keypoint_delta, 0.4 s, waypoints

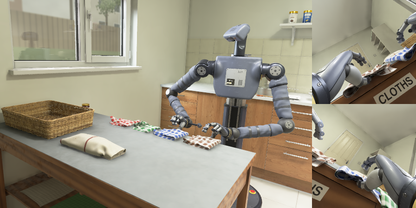R 137 433 1382, -47 37 -80, -19 -93 -32, 46, tips 15 16 125, 23 78 126, 6 77 125, -10 40 66, -21 39 60. L 301 433 1268, -77 38 -51, 32 93 21, 46, tips 15 -16 125, 24 -77 125, 6 -77 126, -10 -40 66, -21 -39 60. Base. Camera 463, 1 21 98, 100 -4 0

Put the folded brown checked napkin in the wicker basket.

R500500500498487495503513504t500508500i500492500m500493500r500500500l500500500 L500500500496487497504512503t500493500i500507500m500508500r499500500l500500500 B500500500
